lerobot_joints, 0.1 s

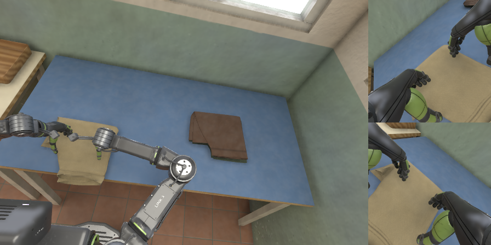R joints 101 35 -91 114 -104 74 -106, 447 -44 77, -19 10 -98, 97 20 -17, 80, tips 15 -1 124, 21 94 125, 4 94 125, -13 95 122, -27 96 107. L joints 90 47 -79 117 76 -78 60, 447 112 76, -20 -11 -97, -95 25 17, 80, tips 15 1 124, 21 -95 125, 4 -94 125, -13 -95 121, -27 -93 108. Torso joints 269. Base. Camera 4 -277 983, 58 -11 -81, 6 -98 18
{"right_j1.pos": 100.5, "right_j2.pos": 34.7, "right_j3.pos": -91.2, "right_j4.pos": 113.6, "right_j5.pos": -103.7, "right_j6.pos": 74.4, "right_j7.pos": -106.4, "right_grip.pos": 83, "right_thumb_x.pos": 14.9, "right_thumb_y.pos": -0.8, "right_thumb_z.pos": 124.3, "right_index_x.pos": 21.2, "right_index_y.pos": 93.9, "right_index_z.pos": 125.5, "right_middle_x.pos": 3.6, "right_middle_y.pos": 94.1, "right_middle_z.pos": 125.4, "right_ring_x.pos": -12.7, "right_ring_y.pos": 94.6, "right_ring_z.pos": 121.6, "right_little_x.pos": -27.4, "right_little_y.pos": 95.9, "right_little_z.pos": 106.6, "left_j1.pos": 90.3, "left_j2.pos": 46.9, "left_j3.pos": -79.4, "left_j4.pos": 116.6, "left_j5.pos": 76.3, "left_j6.pos": -77.8, "left_j7.pos": 59.6, "left_grip.pos": 83, "left_thumb_x.pos": 14.8, "left_thumb_y.pos": 0.8, "left_thumb_z.pos": 124.1, "left_index_x.pos": 21.4, "left_index_y.pos": -94.5, "left_index_z.pos": 125.5, "left_middle_x.pos": 3.8, "left_middle_y.pos": -94.0, "left_middle_z.pos": 125.3, "left_ring_x.pos": -12.6, "left_ring_y.pos": -95.1, "left_ring_z.pos": 121.5, "left_little_x.pos": -26.9, "left_little_y.pos": -93.4, "left_little_z.pos": 107.6, "t1.pos": 268.8, "forward.pos": 0.0, "left.pos": 0.0, "turn_left.pos": 0.0}

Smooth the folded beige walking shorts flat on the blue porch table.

{"right_j1.pos": 99.6, "right_j2.pos": 32.5, "right_j3.pos": -91.8, "right_j4.pos": 107.7, "right_j5.pos": -106.6, "right_j6.pos": 73.1, "right_j7.pos": -109.0, "right_grip.pos": 83, "right_thumb_x.pos": 15.0, "right_thumb_y.pos": -0.8, "right_thumb_z.pos": 124.3, "right_index_x.pos": 21.2, "right_index_y.pos": 94.1, "right_index_z.pos": 125.5, "right_middle_x.pos": 3.6, "right_middle_y.pos": 94.3, "right_middle_z.pos": 125.4, "right_ring_x.pos": -12.6, "right_ring_y.pos": 94.8, "right_ring_z.pos": 121.6, "right_little_x.pos": -27.3, "right_little_y.pos": 95.9, "right_little_z.pos": 106.7, "left_j1.pos": 89.9, "left_j2.pos": 45.6, "left_j3.pos": -80.1, "left_j4.pos": 111.5, "left_j5.pos": 72.9, "left_j6.pos": -76.5, "left_j7.pos": 56.8, "left_grip.pos": 83, "left_thumb_x.pos": 14.8, "left_thumb_y.pos": 0.7, "left_thumb_z.pos": 124.1, "left_index_x.pos": 21.4, "left_index_y.pos": -94.5, "left_index_z.pos": 125.5, "left_middle_x.pos": 3.9, "left_middle_y.pos": -94.2, "left_middle_z.pos": 125.3, "left_ring_x.pos": -12.6, "left_ring_y.pos": -95.3, "left_ring_z.pos": 121.4, "left_little_x.pos": -27.8, "left_little_y.pos": -95.2, "left_little_z.pos": 107.0, "t1.pos": 269.3, "forward.pos": 0.0, "left.pos": 0.0, "turn_left.pos": 0.0}
